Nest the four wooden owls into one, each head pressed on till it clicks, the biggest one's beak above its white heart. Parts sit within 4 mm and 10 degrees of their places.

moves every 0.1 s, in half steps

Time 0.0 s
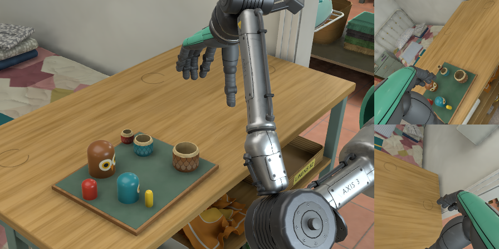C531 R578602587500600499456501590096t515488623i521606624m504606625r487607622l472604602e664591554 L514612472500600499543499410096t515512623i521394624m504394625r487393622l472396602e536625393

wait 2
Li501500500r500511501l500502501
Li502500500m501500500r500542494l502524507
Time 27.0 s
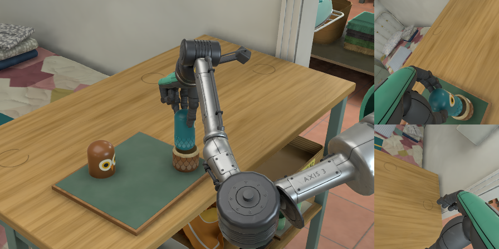C531 R578602587501600499456501590096t515488623i521606624m504606625r487607622l472604602e664591554 L502653514500600499536499407038t515478624i524425625m506425625r490458556l478458551e525636415

L506516501501500502500
L508532501
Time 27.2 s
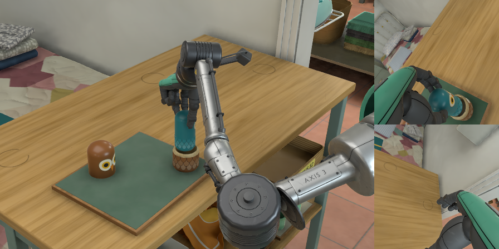C531 R578602587500600499456501590096t515488623i521606624m504606625r487607622l472604602e664591554 L503655515500600499536500407038t515478624i524425625m506425625r490458556l478458551e526637415

L508544501501500502500
L503544500
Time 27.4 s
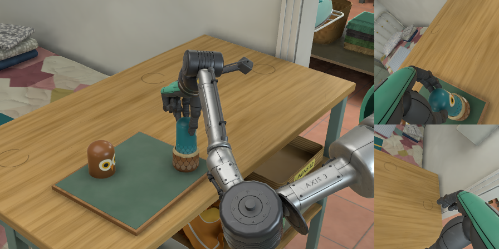C531 R578602587501600499456501590096t515488623i521606624m504606625r487607622l472604602e664591554 L503659515499600500536500407038t515478624i524425625m506425625r490458556l478458551e527640414

L500544500
L500538500t503470490i498516496m499515495
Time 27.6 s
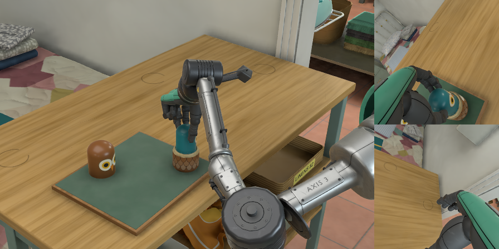C531 R578602587501600499456501590096t515488623i521606624m504606625r487607622l472604602e664591554 L503664515499600500536500407038t515478624i524425625m506425625r490458556l478458551e528643414

L502524499t501490498i499505499m500505499
L502510499t500501500i500499500m500499500
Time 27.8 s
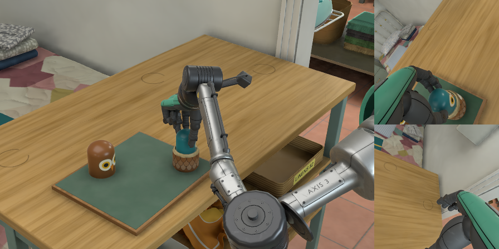C531 R578602587501600499456501590096t515488623i521606624m504606625r487607622l472604602e664591554 L503666515499600500536500407040t516479624i524425625m506424625r490458556l478458551e529644413

L500502500t500501500i500499500
Lt500501500i500498500m500498500
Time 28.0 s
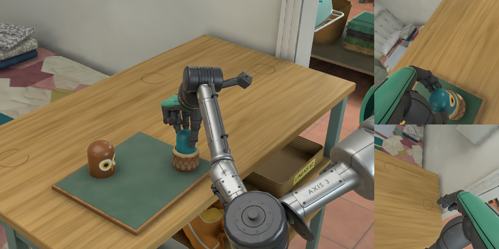C531 R578602587500600499456501590096t515488623i521606624m504606625r487607622l472604602e664591554 L503666515499600500536500407043t515481624i524423625m506423625r490458556l478458551e529644413

L500500500t500501500i500498500m500498500
Lt500506500i500495500m500494500r500501501l500501501
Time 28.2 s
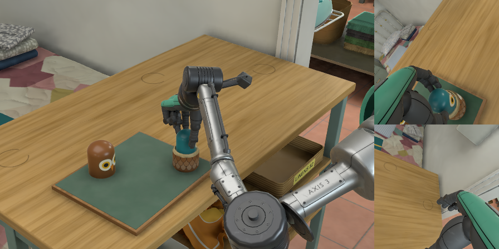C531 R578602587500600499456501590096t515488623i521606624m504606625r487607622l472604602e664591554 L503666515499600500536500407045t516481624i524422625m506421625r490458556l478458551e529644413

Lt500510500i500493500m500493500r500503503l500500503
Lt500507500i499496500m500496500r500502506l500501503
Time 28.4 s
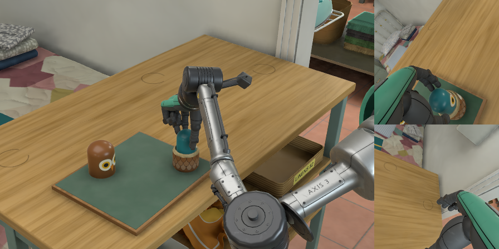C531 R578602587501600499456501590096t515488623i521606624m504606625r487607622l472604602e664591554 L503666515499600500536500407056t515488624i524417625m506417625r490460558l478459553e529644413

Lt500503500i499500500m501500500l501502506
L492494499t500504500i499497500m500497500
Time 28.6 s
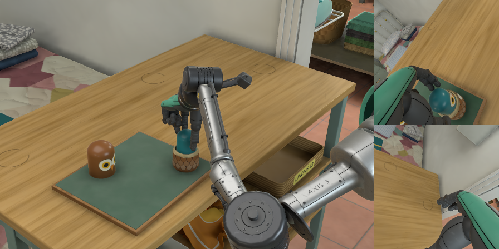C531 R578602587500600499456501590096t515488623i521606624m504606625r487607622l472604602e664591554 L503666515499600500536500407057t515489624i524418625m507417625r490460562l478460556e529644413

L475488495500502500500t500509500i500491500m500491500r500500502l500500503
L450482493500504500500r500500502l500500502
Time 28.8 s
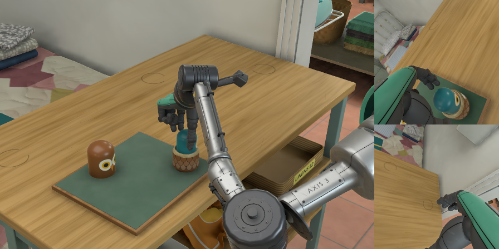C531 R578602587500600499456501590096t515488623i521606624m504606625r487607622l472604602e664591554 L500665514499600500535500406069t515495624i524411626m506411625r490460563l478460558e529644414

L424480488500508500500m500495500r500500502
L408480486500510500500r500500502
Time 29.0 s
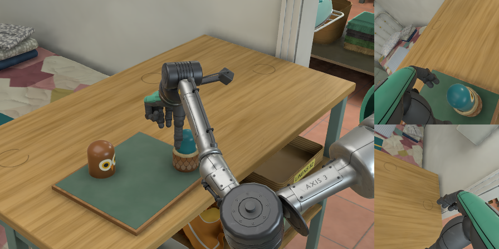C531 R578602587500600499456501590096t515488623i521606624m504606625r487607622l472604602e664591554 L492663513500600500532500405074t515498624i524409625m506408625r490460564l478461559e528641415

L400482487500512500500r500500502
L403482487500512500500
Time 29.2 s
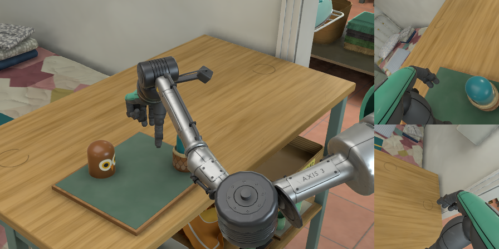C531 R578602587500600499456501590096t515488623i521606624m504606625r487607622l472604602e664591554 L482661512500600500528500404075t515498624i524408625m506408625r490460565l478461559e525637417

L406482487500512500500
L409486488500510500500
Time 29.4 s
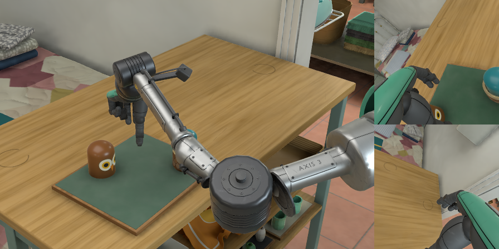C531 R578602587500600499456501590096t515488623i521606624m504606625r487607622l472604602e664591554 L472659510500600499524499403075t515498624i524408625m506408625r490460566l478461559e523632419

L405492486500508500500
L414502488502508499500
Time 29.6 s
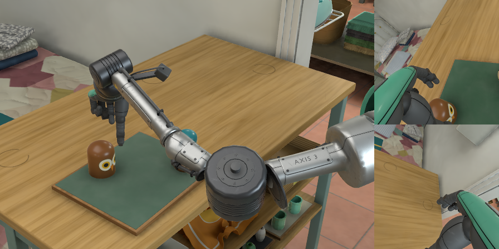C531 R578602587500600500456501590096t515488623i521606624m504606625r487607622l472604602e664591554 L463659509501600499521499402075t515498624i524408625m506408625r490460566l478461559e521631425

L440516493500508500500
L466524497
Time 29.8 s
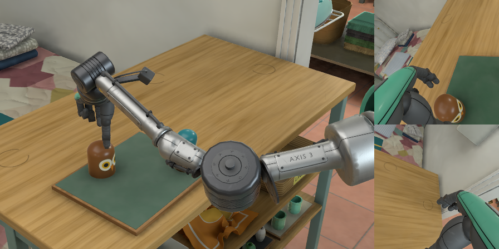C531 R578602587501600499456501590096t515488623i521606624m504606625r487607622l472604602e664591554 L457661508502600499519499402075t515498624i524408625m506408625r490460566l478461559e520633431

L486516499
hold
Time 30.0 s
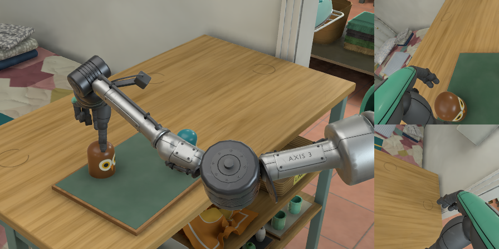C531 R578602587501600499456501590096t515488623i521606624m504606625r487607622l472604602e664591554 L456662508501600499519499402075t515498624i524408625m506408625r490460566l478461559e520633433

hold
hold
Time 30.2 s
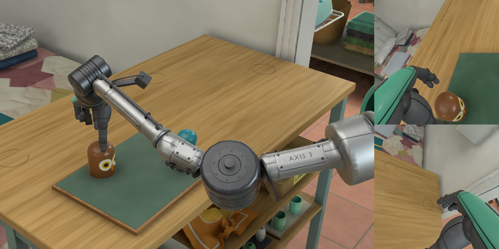C531 R578602587500600499456501590096t515488623i521606624m504606625r487607622l472604602e664591554 L456662508501600499519499402075t515498624i524408625m506408625r490460566l478461559e520633433

L496514498t500498500i500501500m500501500
L492530496t500493500i500503500m500503500
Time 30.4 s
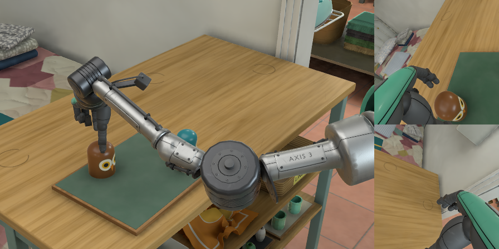C531 R578602587500600499456501590096t515488623i521606624m504606625r487607622l472604602e664591554 L455664508501600499519499402074t515497624i524409625m506409625r490460566l478461559e520634433

L495542497t500480500i499509501m500509500r500499498l501500499
L497542497t500495500i500504500m500504500r500500501l500500501
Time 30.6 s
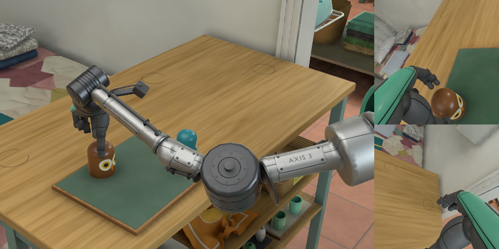C531 R578602587500600499456501590096t515488623i521606624m504606625r487607622l472604602e664591554 L455668508501600499519499402057t515486624i523414626m506414625r490460565l479461559e520635433

L502538499t500496500i500504500m500505500r500500501l500500501
L500530500t500503500i500503499m500505500
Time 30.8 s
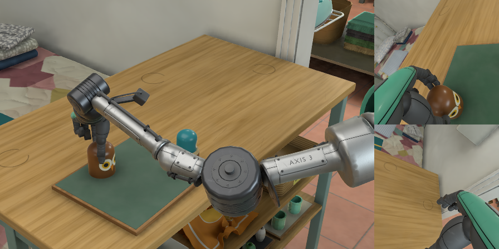C531 R578602587500600499456501590096t515488623i521606624m504606625r487607622l472604602e664591554 L455672507501600499519499402058t515488624i524415626m506415625r490460566l478461560e521636433

L501518502t500501500i500504500
Lt500496500i500501500m500502500
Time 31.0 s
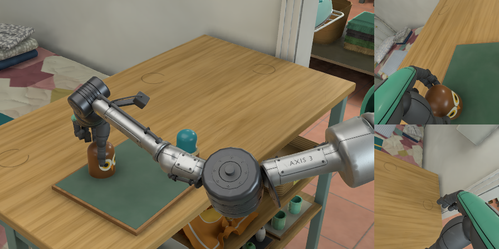C531 R578602587500600499456501590096t515488623i521606624m504606625r487607622l472604602e664591554 L455673508500600500519499402057t515489624i523417625m506417625r490460566l478461560e521637433

Lt501478497i500508500m500507499r500500498l501500498
Lt503463492i499515499m500515497r500500497
